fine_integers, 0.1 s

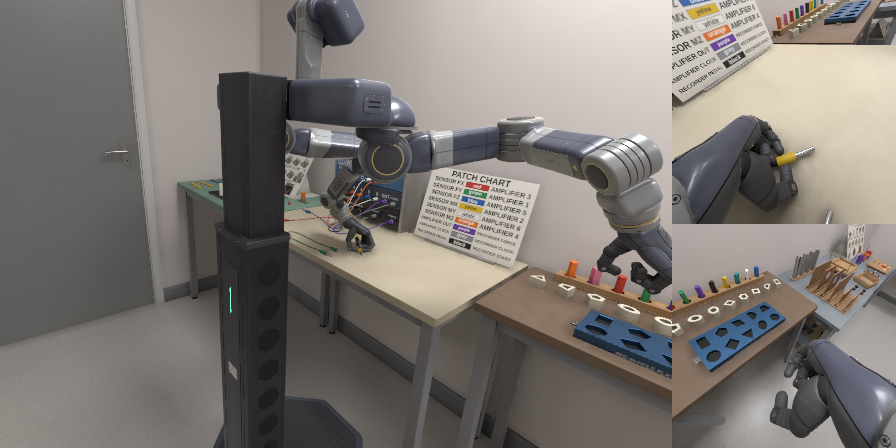R 243 -638 248, 30 32 -90, 42 -89 -18, 10, tips 17 29 106, 18 65 108, 6 43 74, -10 40 66, -21 39 59. L 390 121 -5, -25 -32 -91, -78 62 0, 7, tips 18 -32 105, 18 -63 107, 6 -43 74, -10 -40 66, -21 -39 59. Base. Camera -504 -718 496, 64 70 -30, 75 -66 6
24298,-63829,24813,-27766,-5628,-5328,1044,1711,2880,10608,1767,6541,10785,646,4308,7440,-962,4038,6582,-2102,3938,5938,39009,12122,-469,11976,-24790,2545,655,1784,-3180,10521,1789,-6327,10674,585,-4344,7355,-992,-4018,6560,-2120,-3885,5925,0,0,0

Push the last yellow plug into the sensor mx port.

24332,-63843,24814,-27764,-5627,-5323,1037,1720,2884,10609,1787,6542,10802,645,4313,7454,-964,4051,6520,-2164,3936,5945,38995,12099,-675,11989,-24774,2502,125,1784,-3780,10321,1889,-5627,10374,585,-4344,7255,-992,-4018,6460,-2120,-3885,5825,5,1,-4
